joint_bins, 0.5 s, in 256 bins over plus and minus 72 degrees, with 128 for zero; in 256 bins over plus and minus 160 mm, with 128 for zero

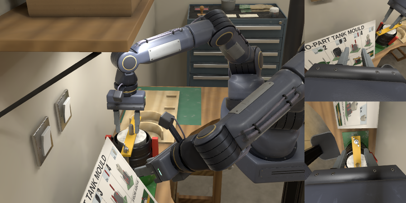R joints -59 71 -52 53 34 79 120, 520 149 1057, 3 6 -100, 99 -14 2, 48. L joints 81 22 45 87 28 63 81, 468 446 1128, 61 -55 -57, -67 -74 0, 34. Torso joints 573. Base. Camera 470 1160 1662, -3 -89 -45, -100 5 -3

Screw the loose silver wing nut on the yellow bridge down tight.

113 96 120 185 140 92 117 185 128 128 128 128 128 128 128 79 128 128 128 128
